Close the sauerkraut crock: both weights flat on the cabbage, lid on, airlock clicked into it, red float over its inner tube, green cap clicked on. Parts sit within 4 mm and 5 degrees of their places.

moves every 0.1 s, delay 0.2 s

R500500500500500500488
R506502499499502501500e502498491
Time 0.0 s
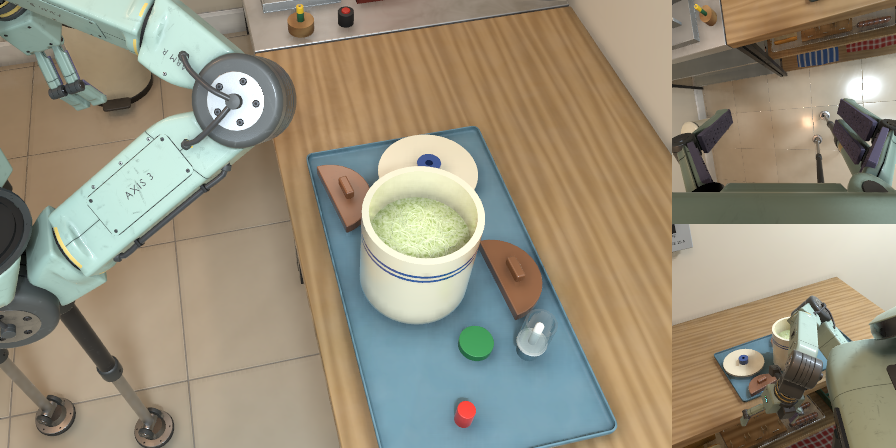C554 R414656433531591528510526404120e475625381

R516504497499506502476e505495477
R528506494498511503500e510499470
R537508492497514504476e512505468
R541509492497516504500e512508466
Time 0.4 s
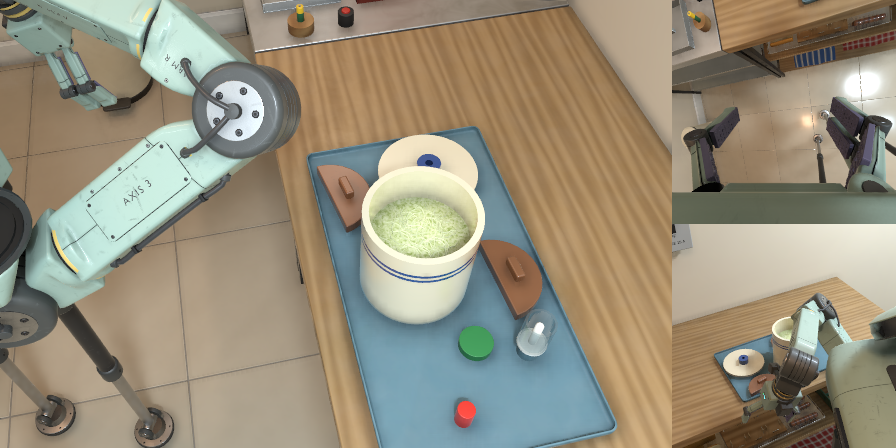C554 R423658431531593522498524403095e477624373

R544510492497517505482e507501459
R542510492497517505500e505499459
R543510491498517505479
R543509491498517505500
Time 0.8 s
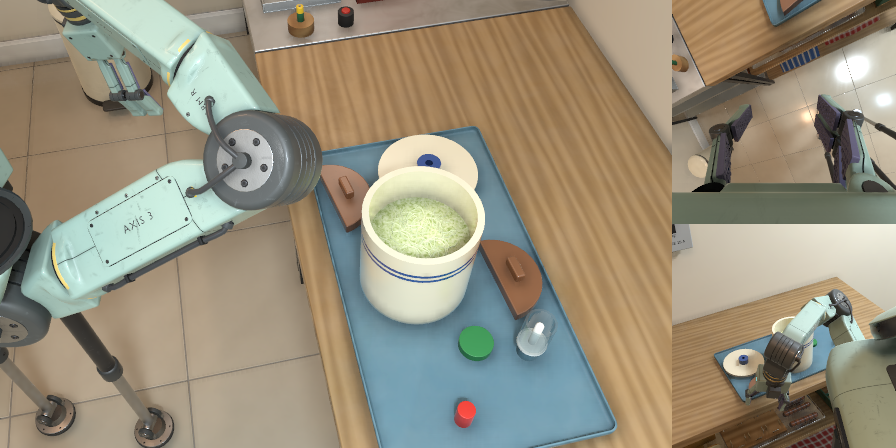C554 R442662428528596510472518406070e481626357

R544510492498517505482
R543510492499517505500
R542509492500516505480e498501473
R543509492500517505500e497499474
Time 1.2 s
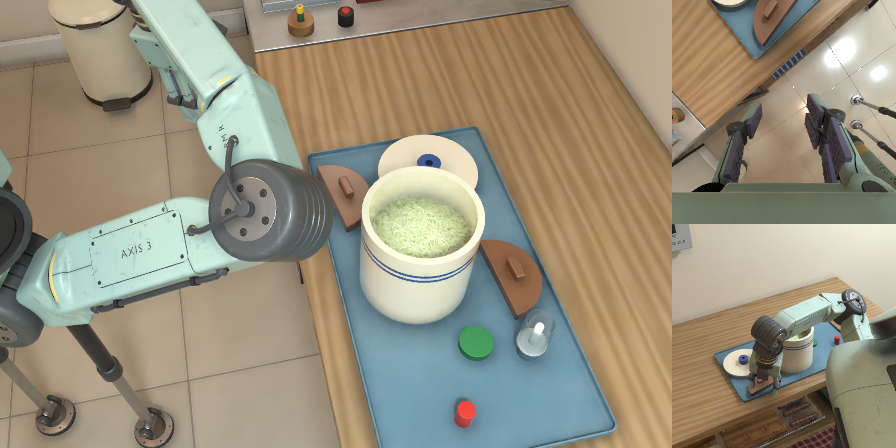C554 R458666425522598503451513414049e484631345

R542509492500517505492e500505481
R543510492500517505500e503511485
R543510492501516505500
R543510492501517505500
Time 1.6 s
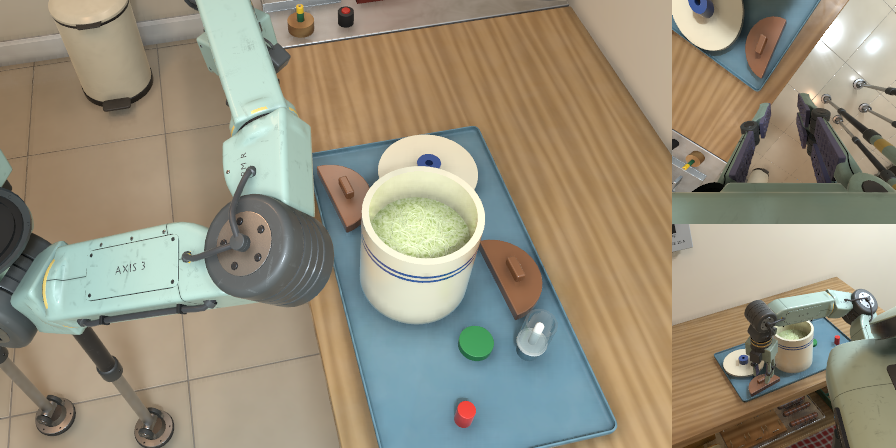C554 R477670421513599498430508429034e484633336

R543510492502517505500
R541511493502516505500
R539512493502516504500e504514496
R530514495502513503500e504514496
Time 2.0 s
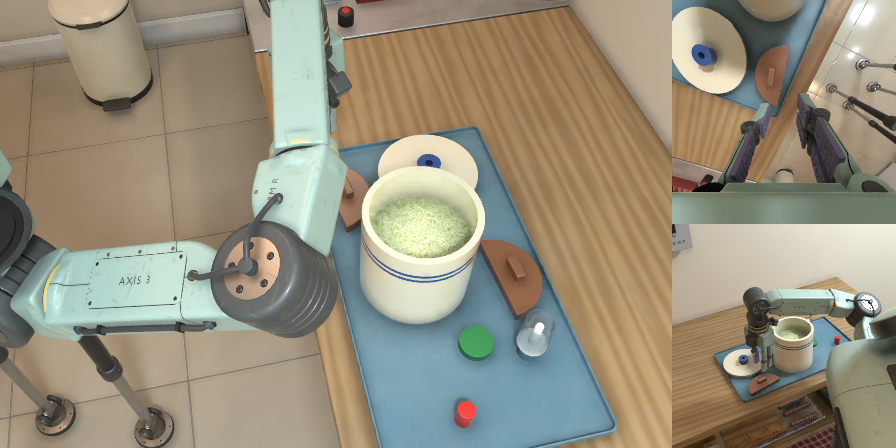C554 R496675418504600498414502449034e485637332

R518517497502509502500e501506495
R507515499501505501500e498497495
R502510500e497493497
R500505501e497494498
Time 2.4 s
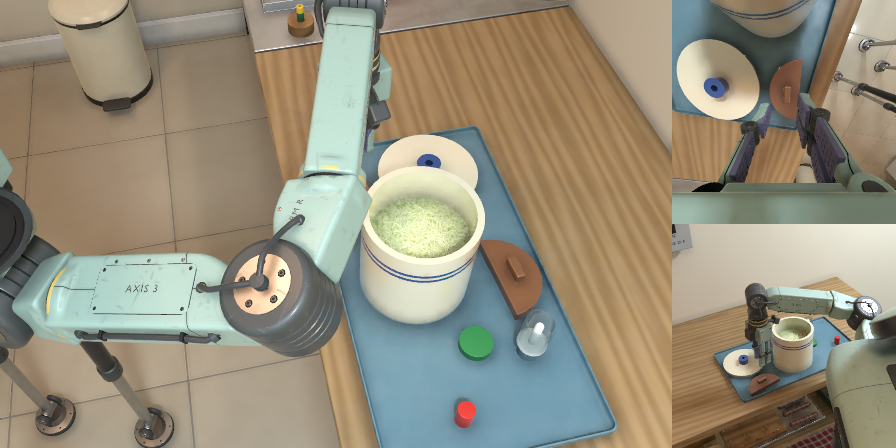C554 R505682416499600500407499462034e485641330

hold
hold
R500500500
hold
hold
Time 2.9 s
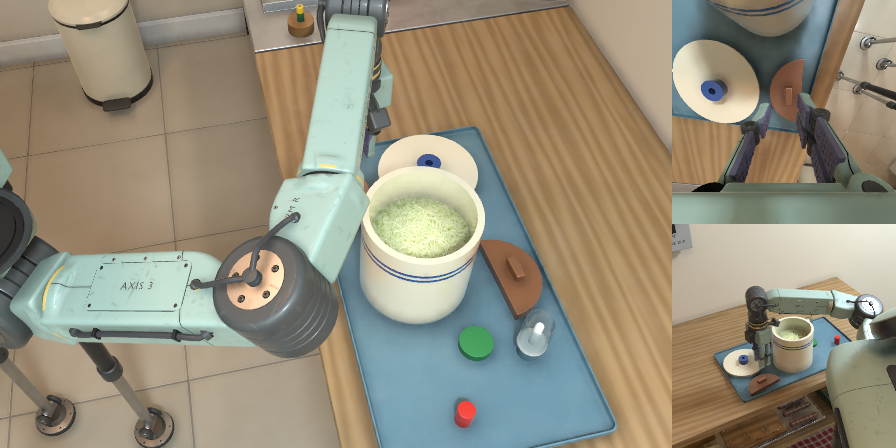C554 R505683416500600500407500463034e485639330

hold
R499503500497500499500
R498506501494500497500
R497509503490500496500
R496512504488500495500
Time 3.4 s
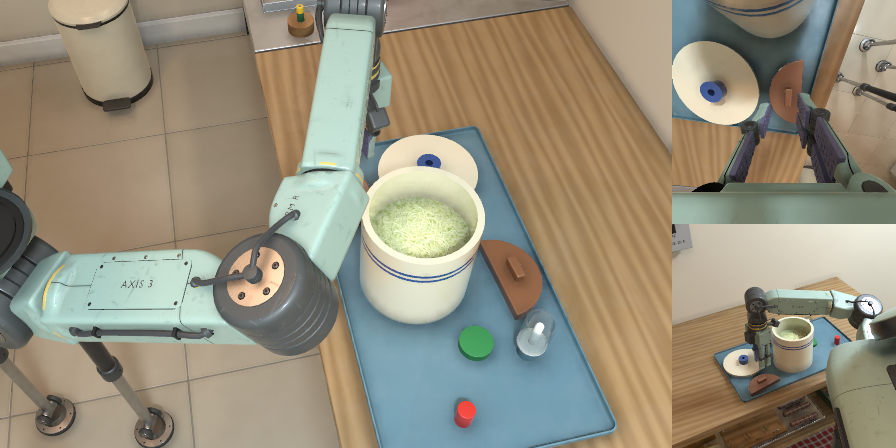C554 R504685416502600496407500463034e485638332

R496515504486500494500
R496515503485501494500
R496514503485501494500
R496514504485500494500
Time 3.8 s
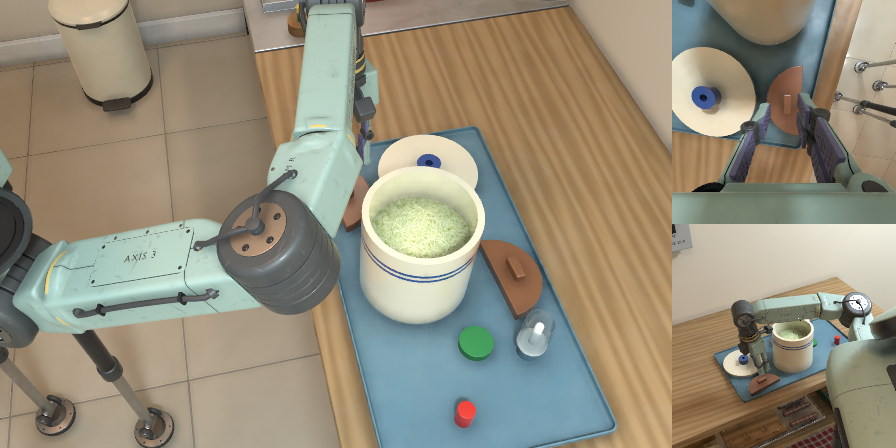C554 R503691418509597476407500463034e485634343

R497513503486500494500
R498512501488500495500
R499512500493500497500
R500512499497500498500
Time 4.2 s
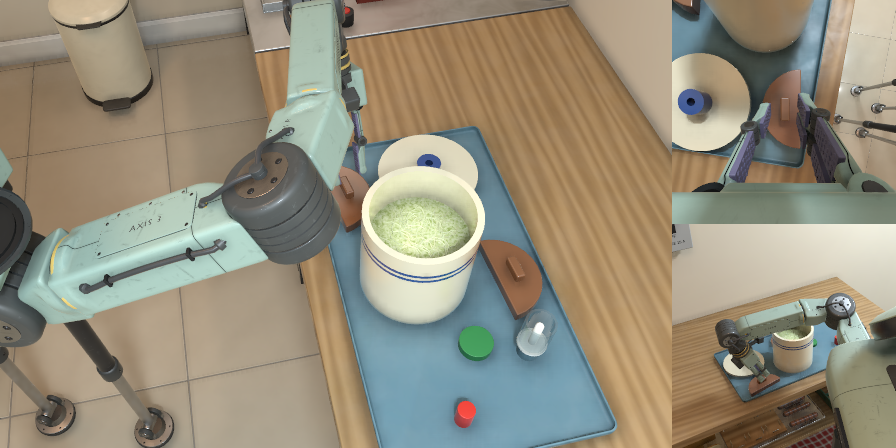C554 R501696419517588456407500464034e485634356

R500510499
R500506500
R500503500
hold
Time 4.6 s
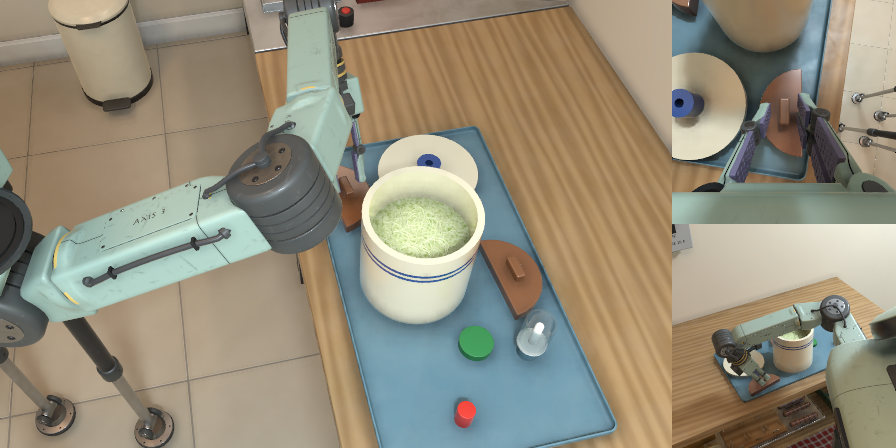C554 R501700419519587454407501464034e486635357

hold
R500500500500500500467
hold
hold
hold
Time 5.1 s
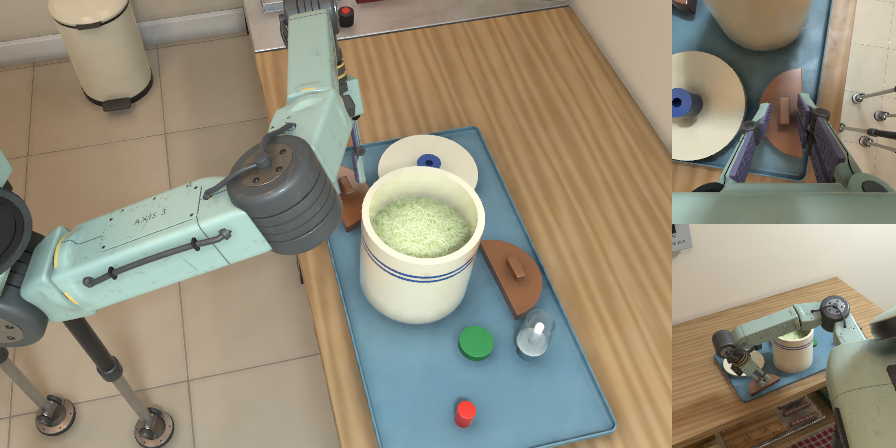C554 R501701418519587454407501464029e486635357

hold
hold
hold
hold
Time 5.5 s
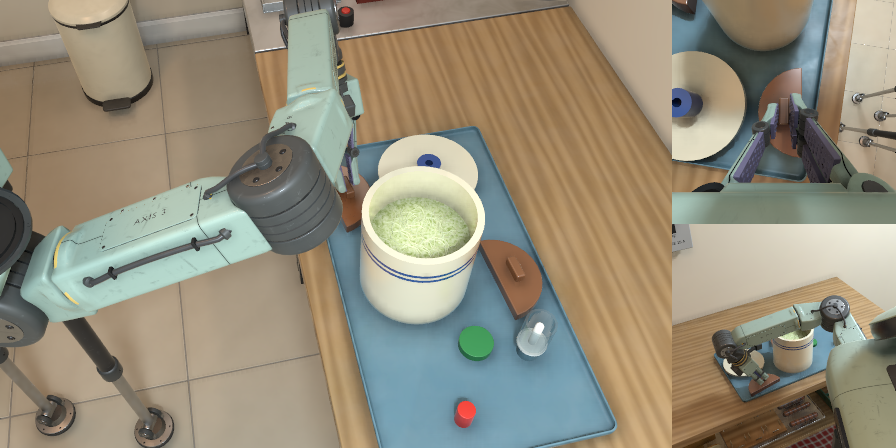C554 R501701418519587454407500464014e486635357

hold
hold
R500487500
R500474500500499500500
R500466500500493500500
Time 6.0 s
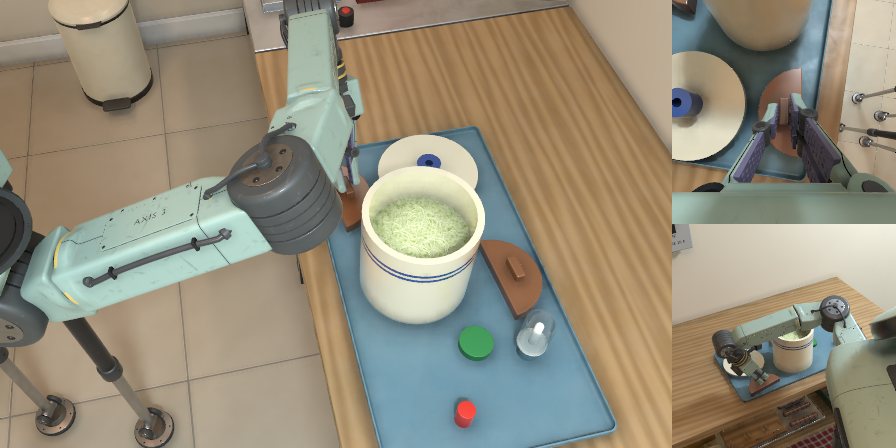C554 R502699418518587454407500464014e485634357

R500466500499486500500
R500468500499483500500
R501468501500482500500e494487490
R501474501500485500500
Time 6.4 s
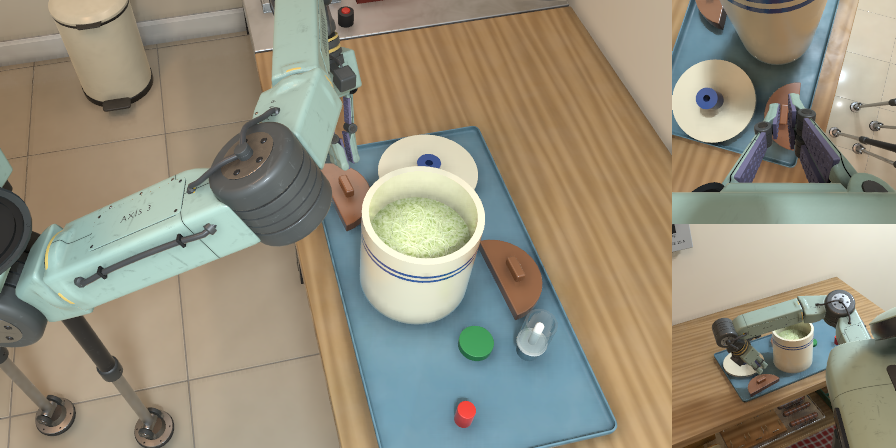C554 R501684419526587457415500448002e482627355

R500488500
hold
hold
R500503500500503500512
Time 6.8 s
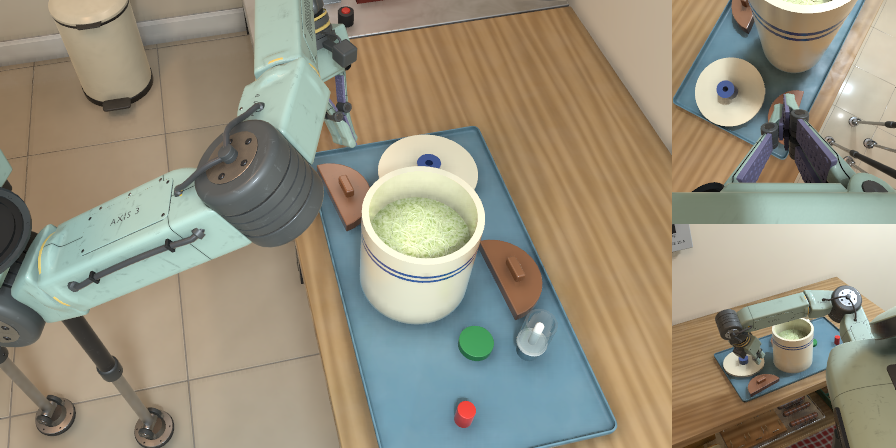C554 R502678419532587461422500437000e481624352

R499506501500506500524
R499510502500511500500
R499514502500514500531
R499514502500514500500
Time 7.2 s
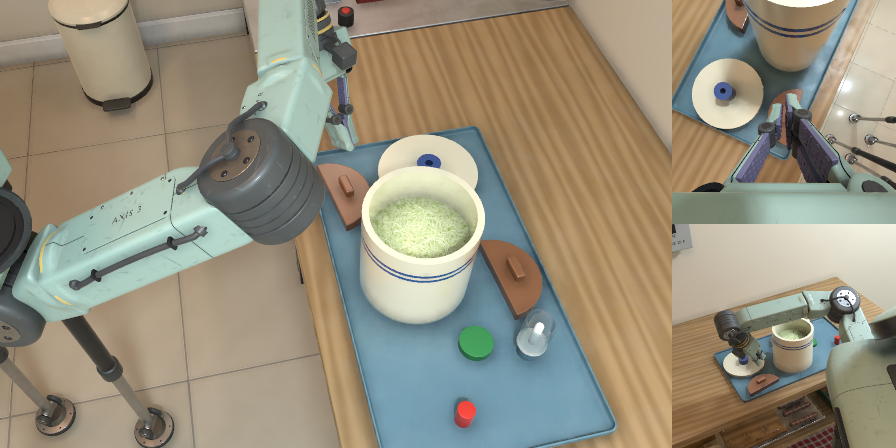C554 R501680419528587458417500445011e481626354

R499514502500513500500
R499512502500510500500
R499510501500506500500
R500508501
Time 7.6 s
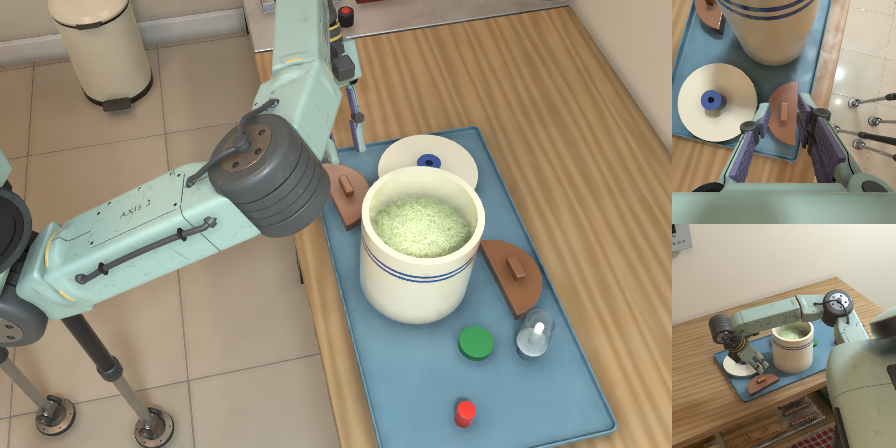C554 R501686420519586454407500462034e483629358

R500507501
hold
hold
hold
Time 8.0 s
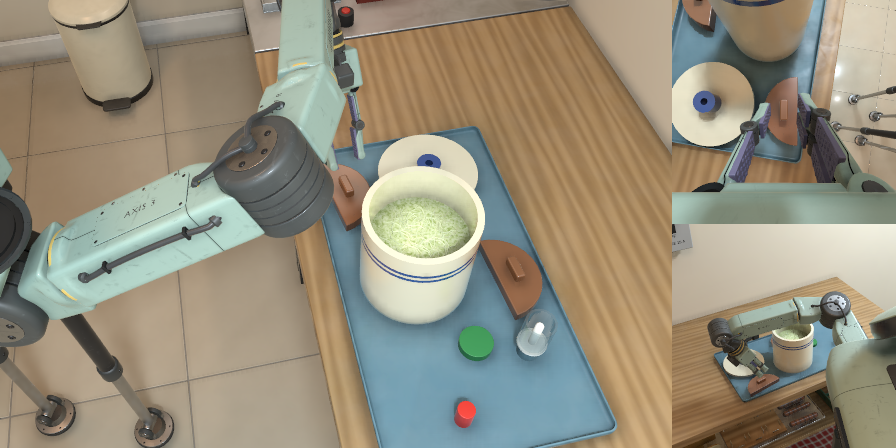C554 R501689420519586453407500463035e483630359

hold
hold
R501512499
R501524498500501500500
R501527497
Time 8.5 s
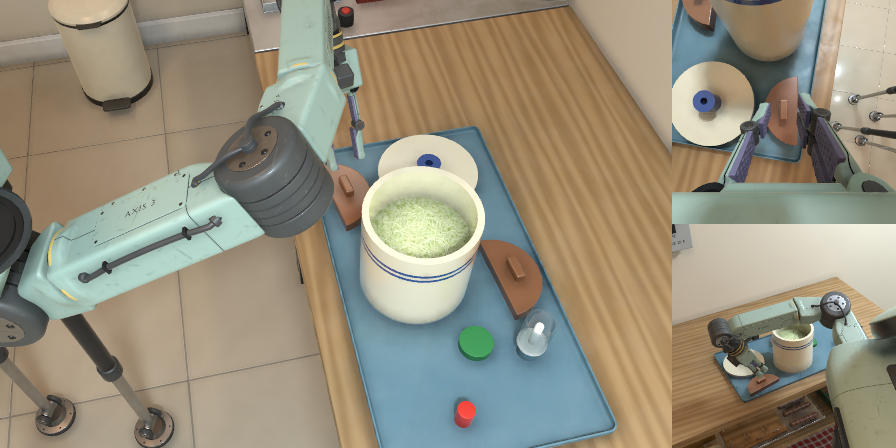C554 R501690420519587454407500463035e484631359

R501522498
R500514499
R500508499
hold
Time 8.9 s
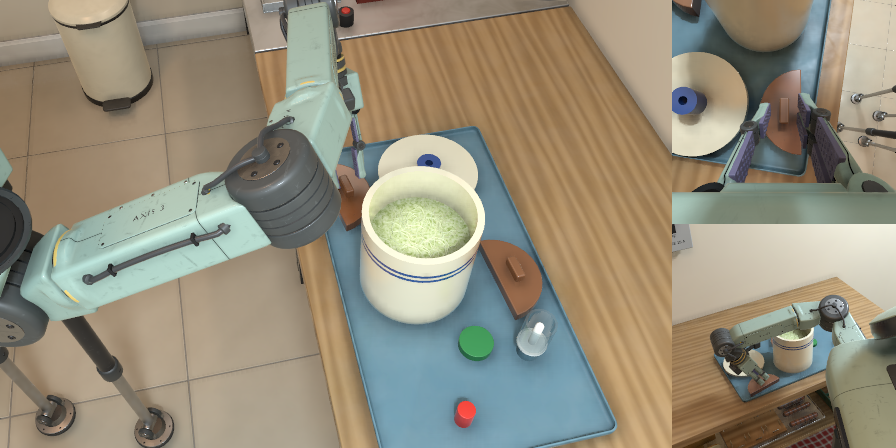C554 R501700419518586453407500464035e485635359

R500501500
R500500500500500500466
hold
hold
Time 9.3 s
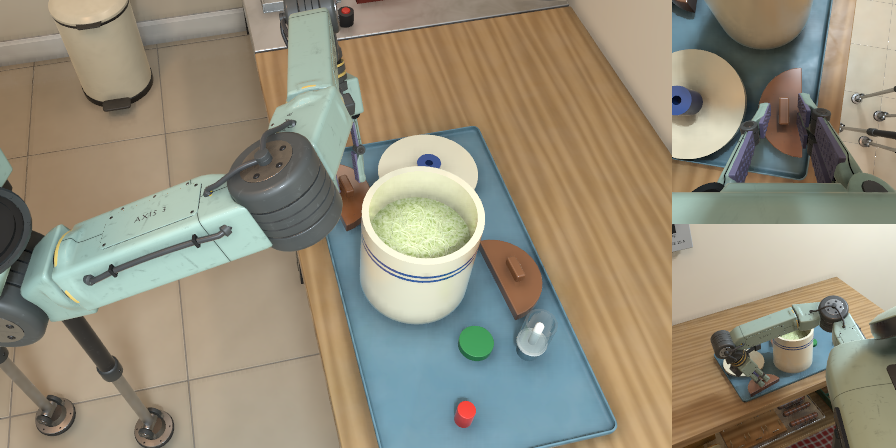C554 R501701419518586453407500464030e486635358

hold
hold
hold
hold
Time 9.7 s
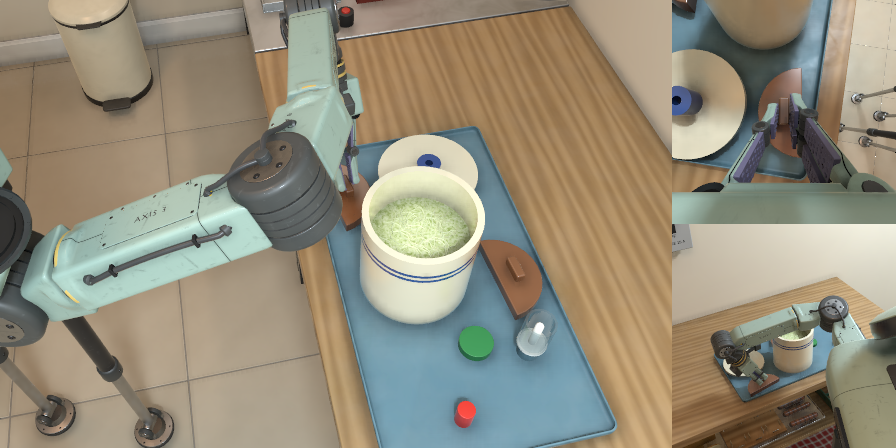C554 R501701419518586453407500464014e486635358

hold
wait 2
R500487501
R499474501500499500500
R499466501500493500500
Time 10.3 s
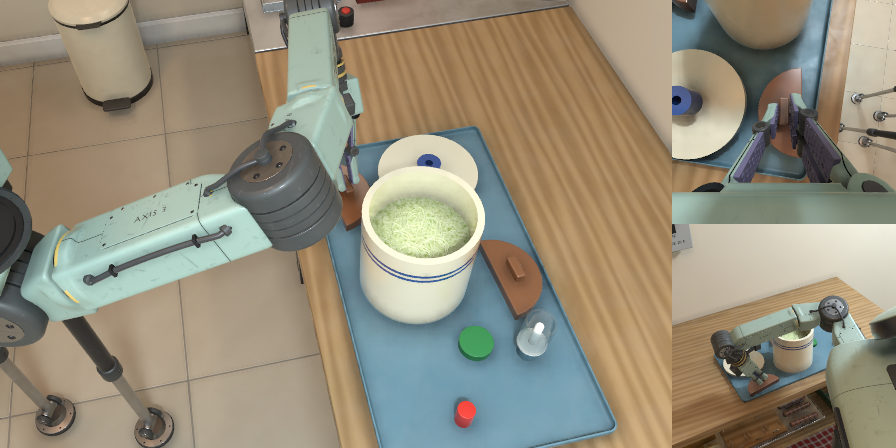C554 R501699419518586453407500464014e485634358

R499465502500486500500
R499466504500483500500
R499466504500483500500e494487493
R499466503500482500500
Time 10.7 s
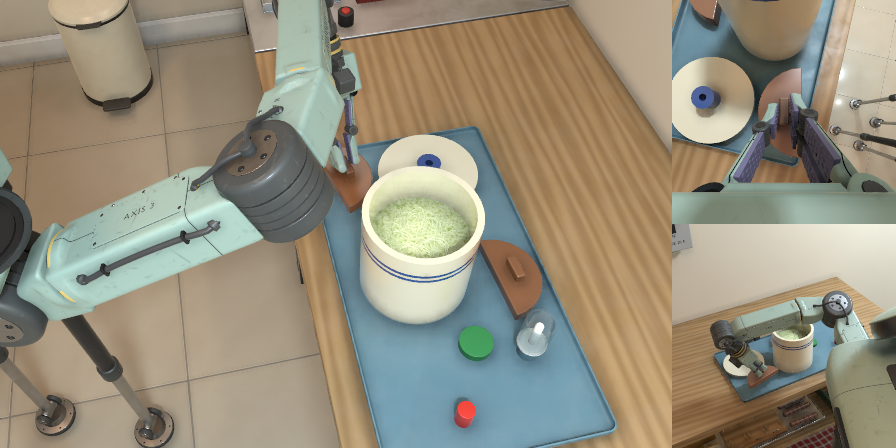C554 R501686420524587457413500451014e482627356

R499467502500482500500
R500468501499483499500
R502467499499482499500
R505470493500482500500
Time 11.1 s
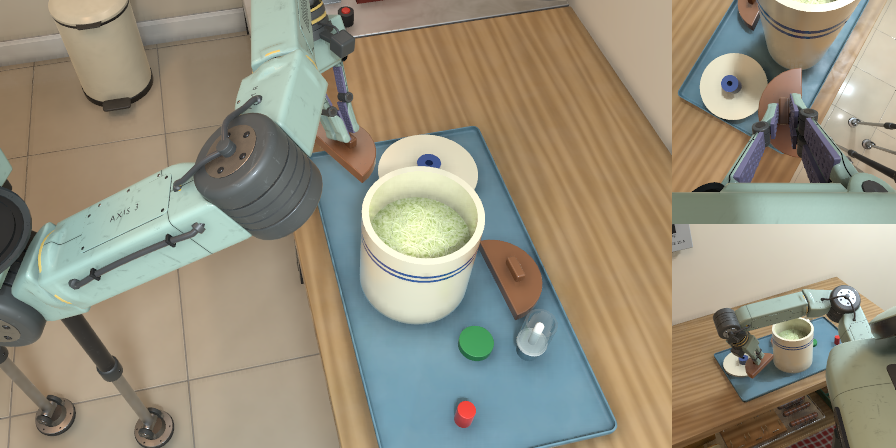C554 R501670421537587466432500427014e479621352

R508474487500483500500
R512479481500483500500
R514484478500482500500
R515491475500482500500
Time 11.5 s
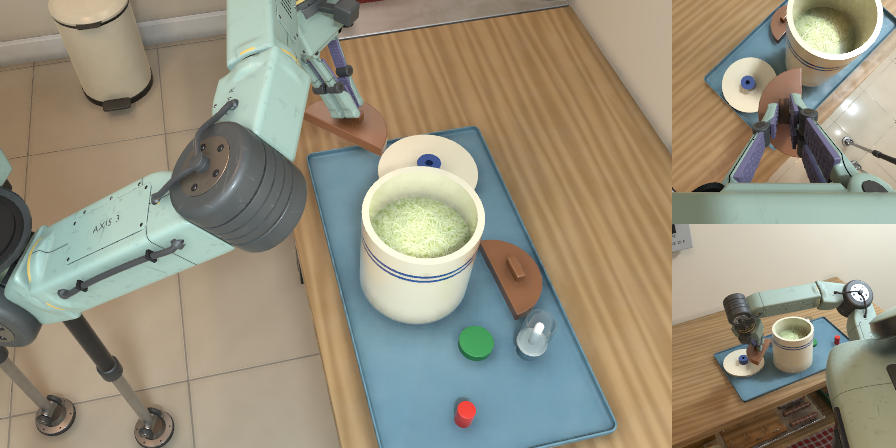C554 R504659416544587477454500411014e476618341

R516496474500483500500
R517498473499483500500
R517499474499483500500e497519463
R517499473500482500500e496523462
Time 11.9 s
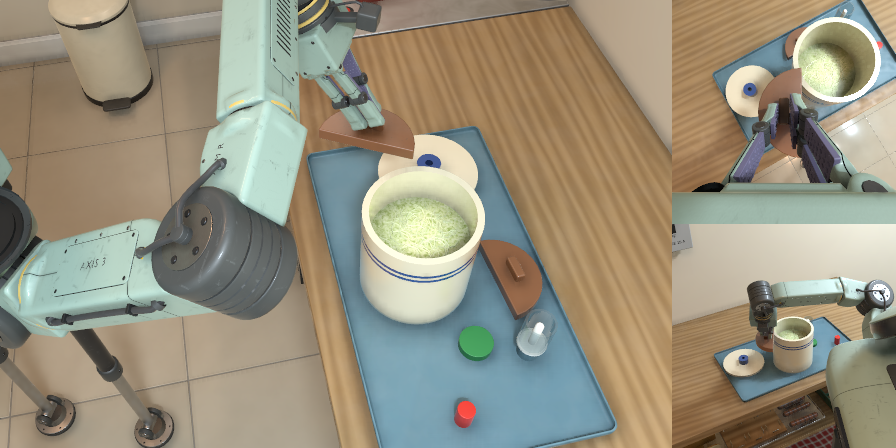C554 R511656405549587490479500402014e475622323

R516499473500483500500e494523463
R516499474500483499500
R515499477500484499500
R511500482500488500500
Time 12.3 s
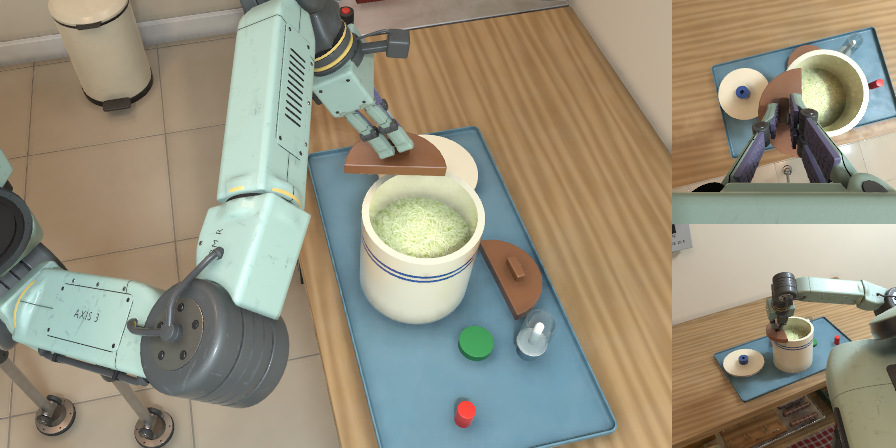C554 R518656395550587502503500400014e472633307

R507499487500492500500
R504499492499495500500
R503499495499497500500
hold
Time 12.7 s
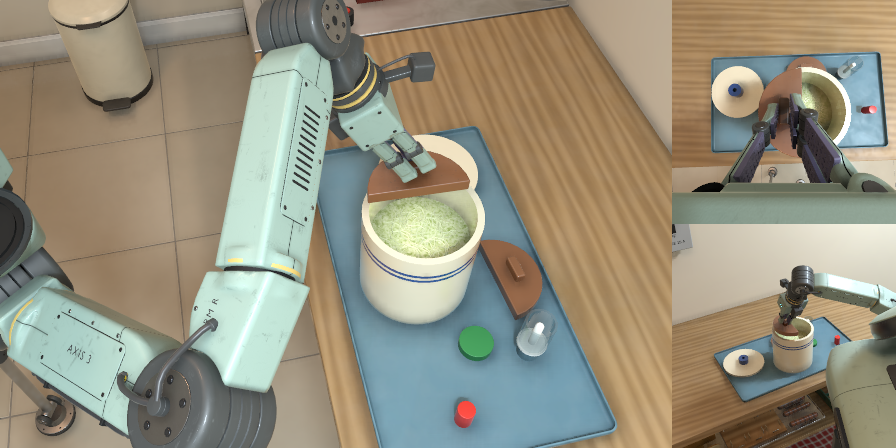C554 R522656387549586510519500402014e470638300

hold
hold
hold
hold
R500510498501499500500
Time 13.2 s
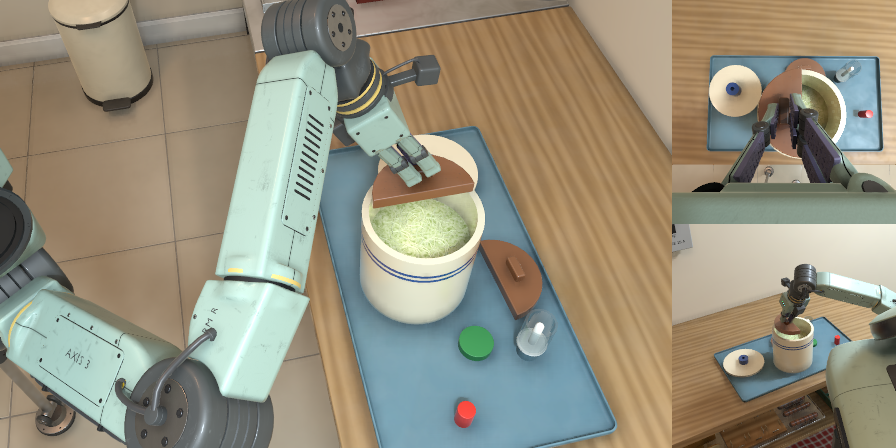C554 R523656387549587510521500402014e470638300

R500521497
R500528497
R499529500
R499526500
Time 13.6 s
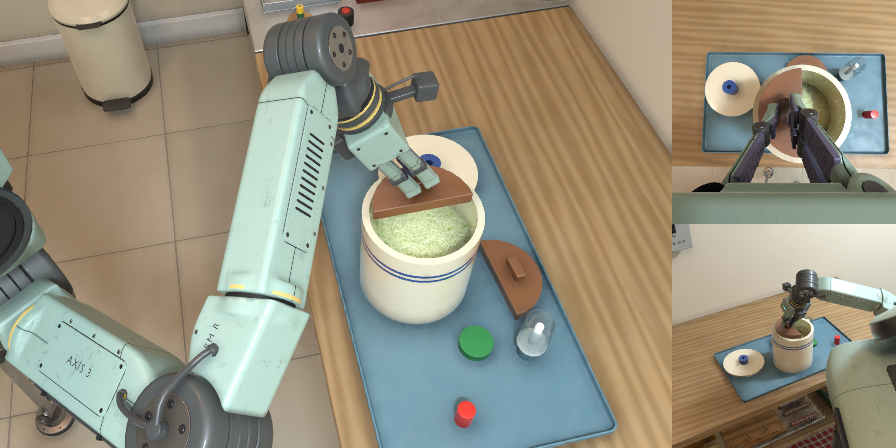C554 R523664386549586511522501402014e470643297

R500521500
R500514500
R499507500
hold
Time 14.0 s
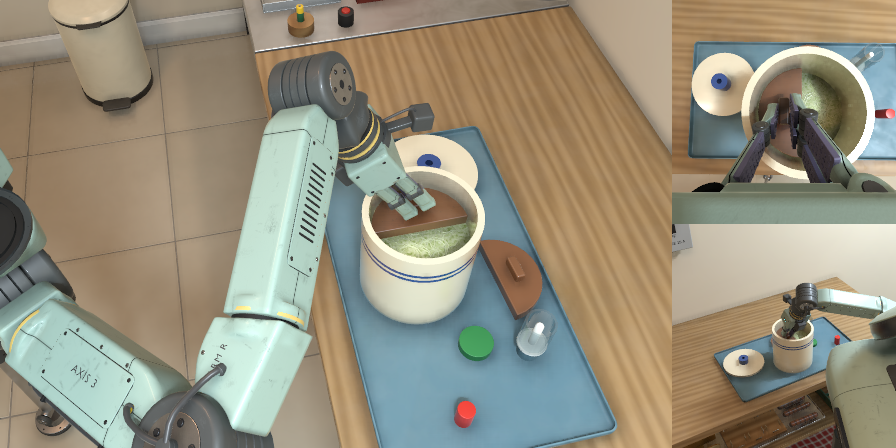C554 R523674386549586511522501402014e470647296

hold
R500499500
hold
R500500500500500500510
R500500500500500500509
hold
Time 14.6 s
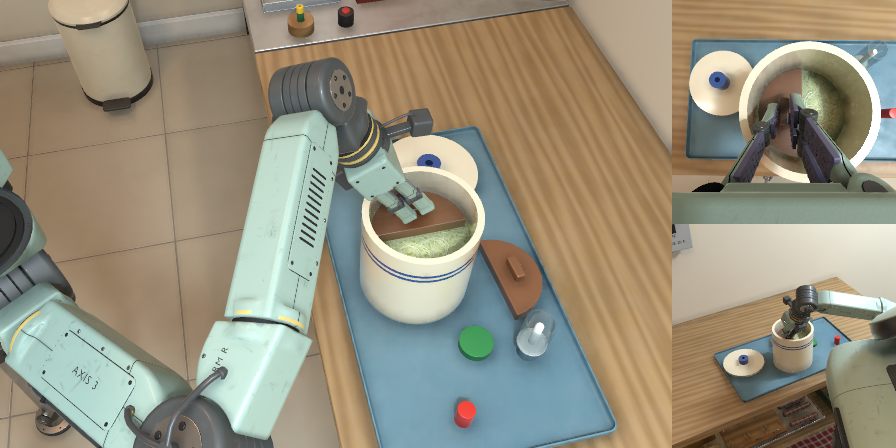C554 R523674386549586511522500402014e470648295

hold
hold
hold
R500487500
R500474500500499499511
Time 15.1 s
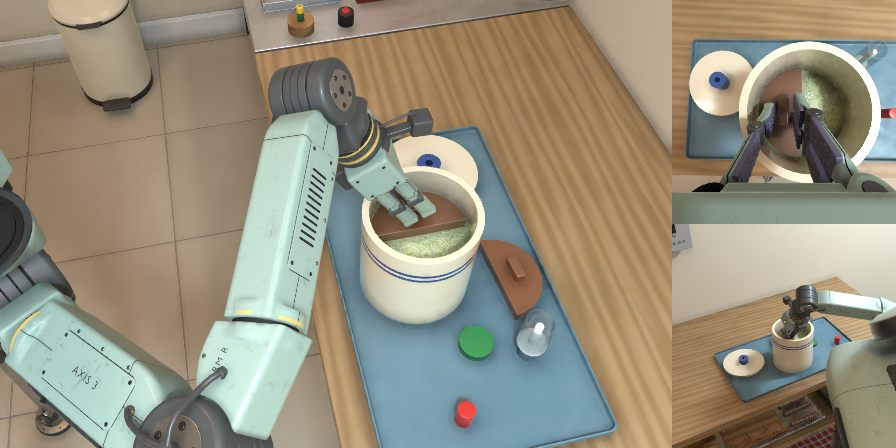C554 R523674386549586511522500402023e470648295

R501469500500496498500e500492503
R504472499501492497500
R511480498502488496500
R517488496502484494500
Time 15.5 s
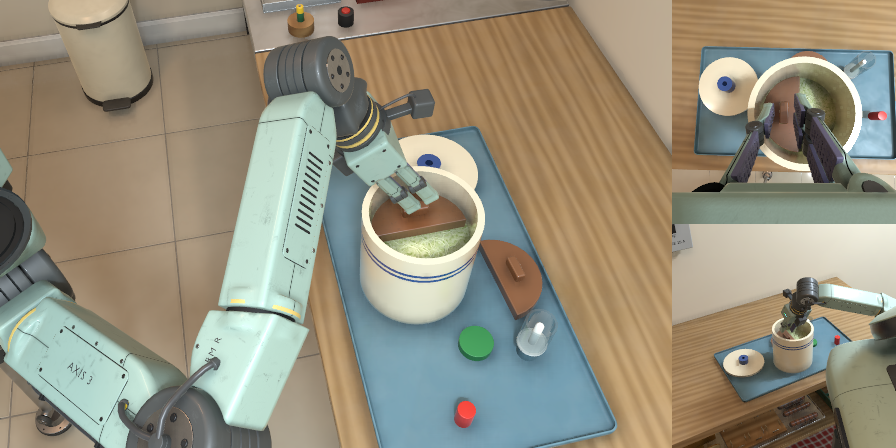C554 R523664386550585514526500403032e470644296

R521495495502483494500
R523498494503483494500
R524500495503482495500
R523500495503482496500
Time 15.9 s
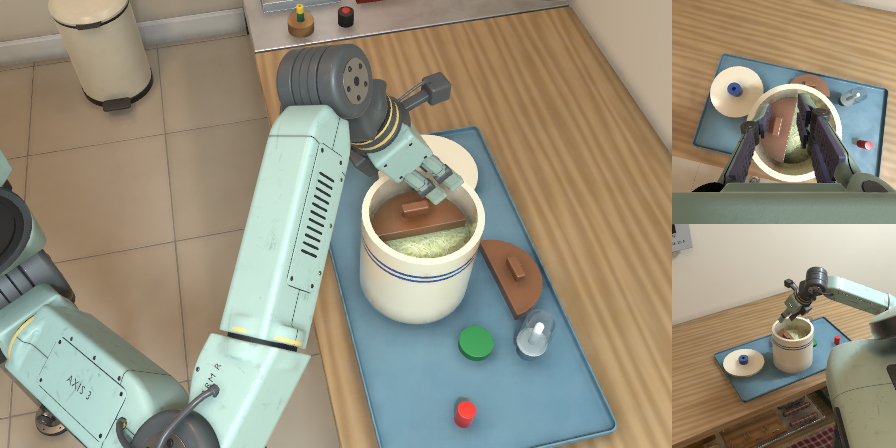C554 R531659384552581528548500412034e468652292

R523500495503482496500
R523500494503481496500
R522500495503481498500
R522502495502482499500
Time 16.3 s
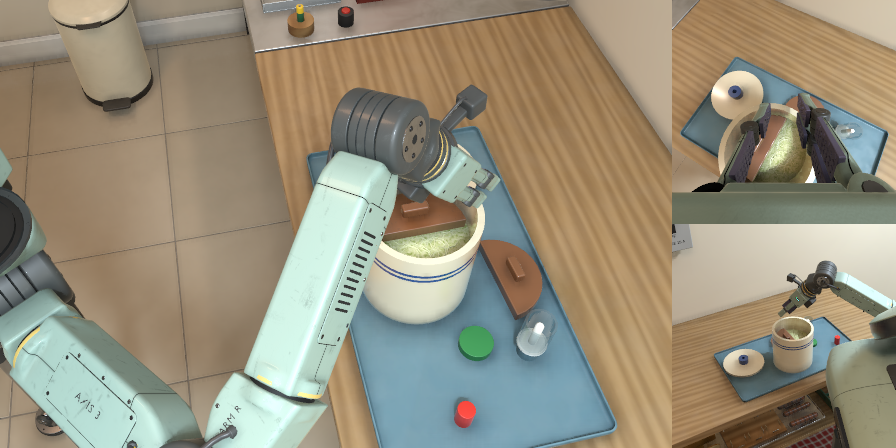C554 R541659382546576545570500429034e470662291

R522505494501482499500
R521508494500481499500
R519510495499481499500
R517514496498482500500
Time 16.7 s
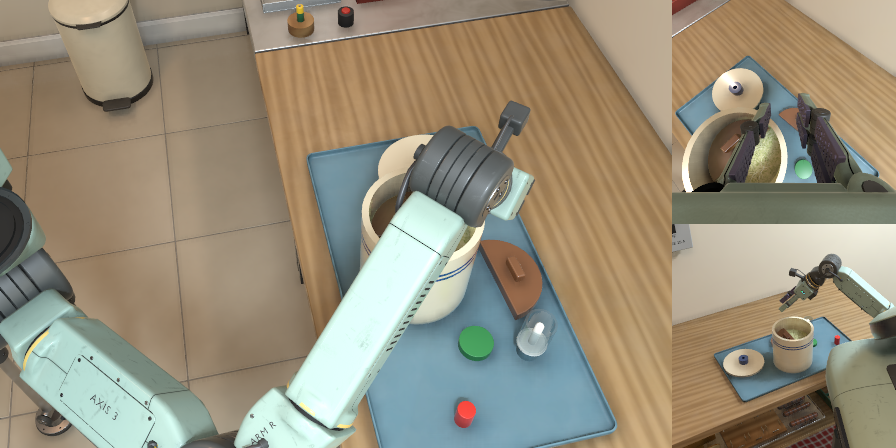C554 R552661379530574560589501455034e474666296

R514517496497482501500
R512520497496482501500
R510521497495482500500
R508522498494482500500
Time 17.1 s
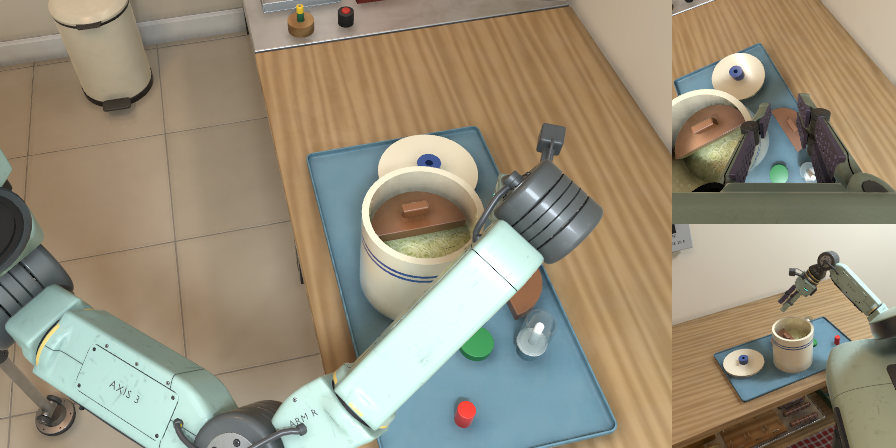C554 R558667377514576563598501478034e480666305

R507523498494483499500
R507523498494483499500
R506523498493483499500
R504522499493484499500
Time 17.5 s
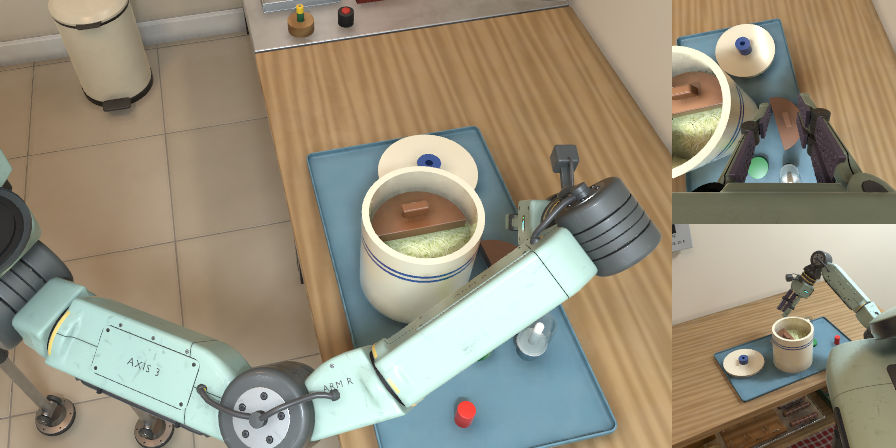C554 R561678376495582557600500508034e485664316

R502518500494488499500
R501514500496492499500
R501512500498496499500
R500509501
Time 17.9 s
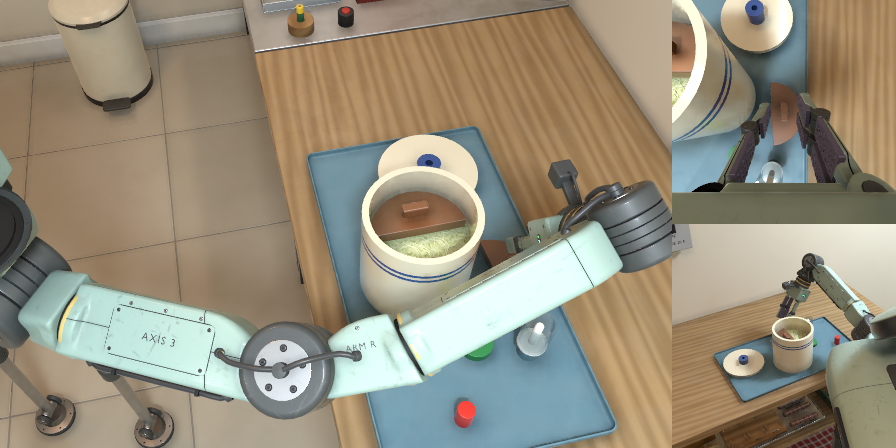C554 R563686376486586549596500527034e488662324

R500505501
hold
hold
hold
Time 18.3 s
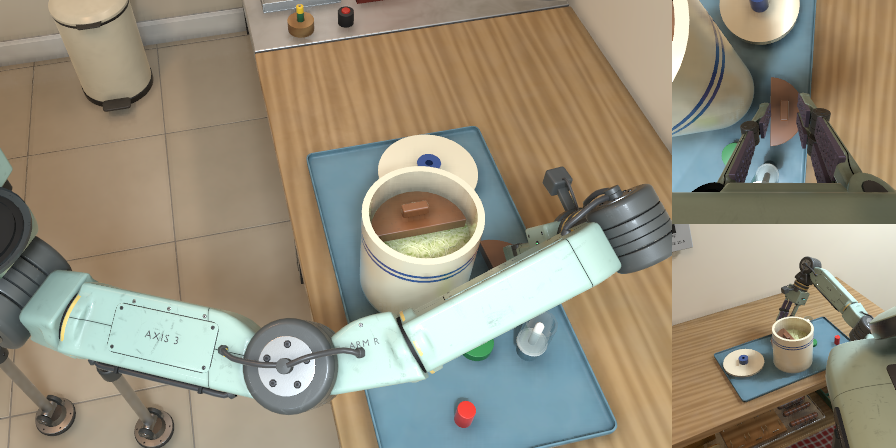C554 R563689376486586548596500528034e488664324

hold
R501512501500499500500
R501524502
R500528502
R500523502
R500513501
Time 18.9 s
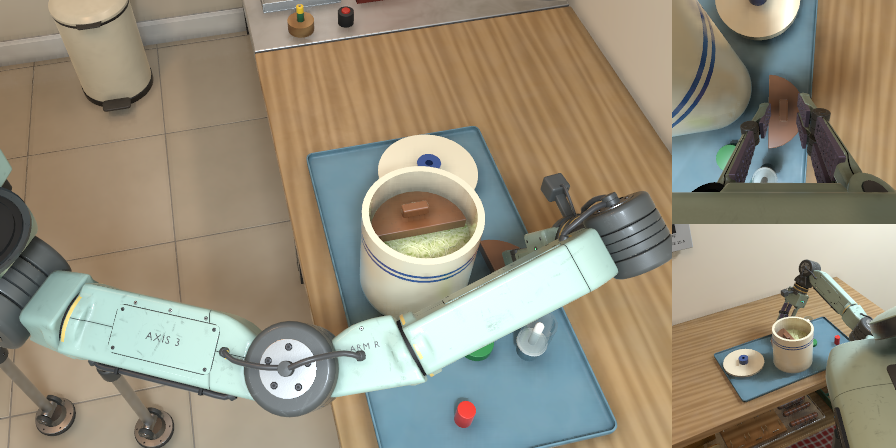C554 R563695377486586548596500529034e488668323

R500507500
hold
R500501500
R500500500500500500466
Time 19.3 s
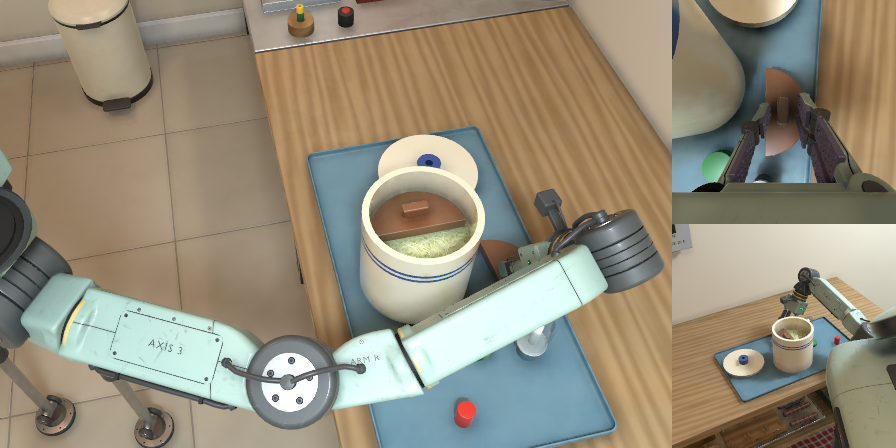C554 R563701377486586548596500529034e488671322

hold
hold
hold
hold
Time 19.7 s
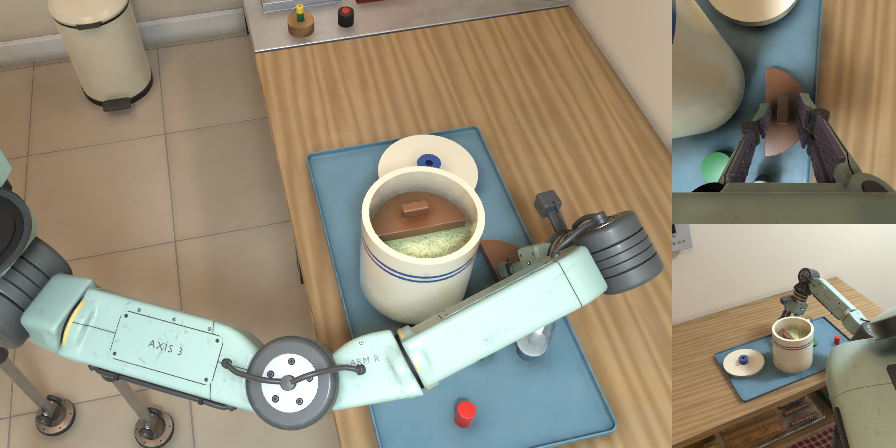C554 R563701377486586548596500529028e488671322

hold
hold
hold
hold
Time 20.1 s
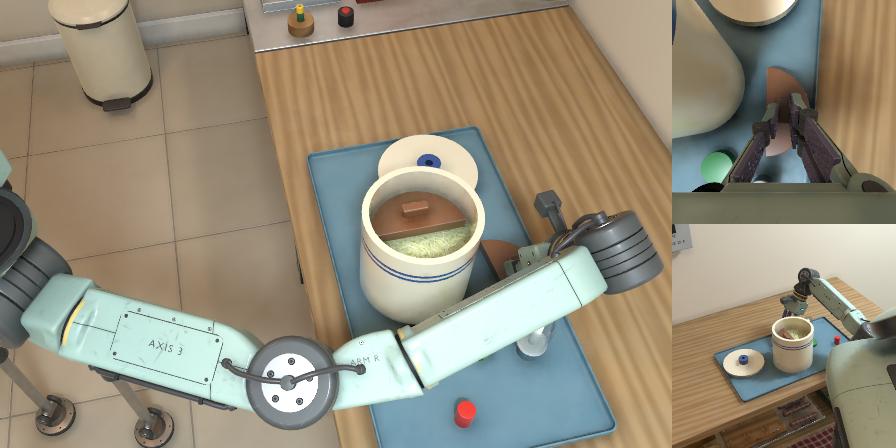C554 R563701377486586548596500529014e488671322

hold
R500490500500503500500
R500480500500507500500
R498471500500512500500
R497467500500516500500
